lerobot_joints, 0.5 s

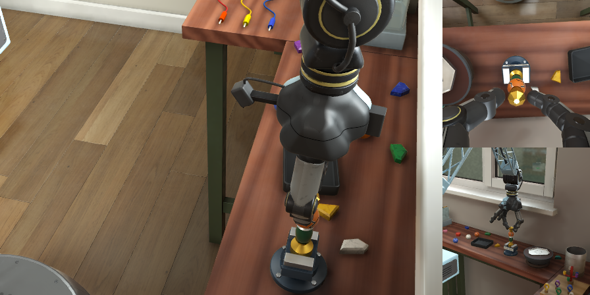R joints 16 33 20 106 -15 43 -70, 699 -1 161, 0 1 -100, 13 99 1, 32, tips 0 -29 175, 30 123 158, 0 27 178, -30 123 158. Torso joints 528. Camera 695 -502 688, -16 72 -68, 98 22 0
{"j1.pos": 15.5, "j2.pos": 33.1, "j3.pos": 19.9, "j4.pos": 106.2, "j5.pos": -15.1, "j6.pos": 43.5, "j7.pos": -69.8, "grip.pos": 21, "thumb_x.pos": 0.0, "thumb_y.pos": -28.7, "thumb_z.pos": 175.5, "index_x.pos": 30.3, "index_y.pos": 123.1, "index_z.pos": 158.2, "middle_x.pos": 0.0, "middle_y.pos": 26.5, "middle_z.pos": 177.9, "ring_x.pos": -30.3, "ring_y.pos": 123.3, "ring_z.pos": 158.0, "t1.pos": 527.7}

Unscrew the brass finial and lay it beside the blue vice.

{"j1.pos": 10.9, "j2.pos": 32.3, "j3.pos": 14.1, "j4.pos": 106.3, "j5.pos": -11.1, "j6.pos": 42.8, "j7.pos": -50.1, "grip.pos": 14, "thumb_x.pos": 0.0, "thumb_y.pos": -24.9, "thumb_z.pos": 175.5, "index_x.pos": 30.3, "index_y.pos": 125.1, "index_z.pos": 157.2, "middle_x.pos": 0.0, "middle_y.pos": 20.0, "middle_z.pos": 177.9, "ring_x.pos": -30.3, "ring_y.pos": 123.8, "ring_z.pos": 157.5, "t1.pos": 527.7}
